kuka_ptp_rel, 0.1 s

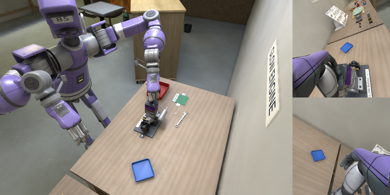R joints 124 80 -76 132 77 -83 53, 428 -273 261, 0 0 -100, 100 -1 0, 69, tips 15 5 125, 21 89 125, 4 89 126, -12 89 122. L joints 142 55 -122 120 88 -39 16, 472 125 160, 0 1 -100, -67 75 1, 5, tips 18 -33 106, 18 -61 108, 7 -44 73, -10 -41 65. Torso joints 440. Base. Camera 876 -425 796, -46 58 -68, 79 61 -1

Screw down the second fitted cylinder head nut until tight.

R: PTP_REL {A1 -0.30, A2 0.08, A3 -0.26, A4 0.04, A5 -0.26, A6 0.29, A7 0.03}
R: GRIP(69.1)
L: PTP_REL {A1 -3.73, A2 -0.26, A3 4.30, A4 2.60, A5 -8.54, A6 -7.26, A7 14.71}
L: GRIP(4.5)
SET_torso({t1 1.6})
